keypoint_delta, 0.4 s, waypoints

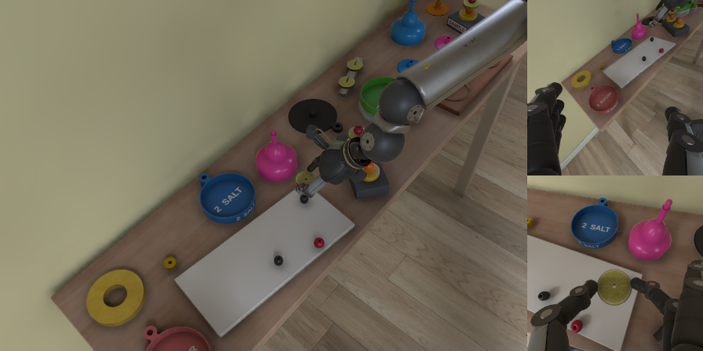R 23 828 645, -56 77 29, 44 -2 90, 41, tips 0 -32 145, 23 94 136, 0 27 147, -23 93 137. L -122 695 119, -18 52 84, 95 32 0, 126, tips 0 76 145, 23 -74 147, 0 -74 147, -23 -74 147. Base. Camera 1816, -7 78 62, 100 9 0

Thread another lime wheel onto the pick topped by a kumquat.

R567477543513500534512500502t500502499i500504497m500496500r500500500 L501500500499500501499499501 B500500500
